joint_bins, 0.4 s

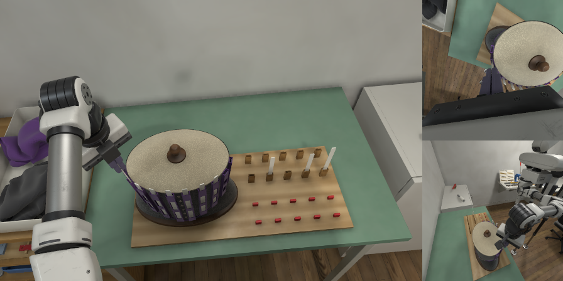R joints -86 100 80 78 76 100 147, 654 402 288, 4 -9 -100, 61 -78 10, 1. Torso joints 685. Base. Camera 258 189 868, 61 0 -79, -7 -100 -6

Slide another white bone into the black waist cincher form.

125 116 137 139 137 116 124 0 128 128 128 128
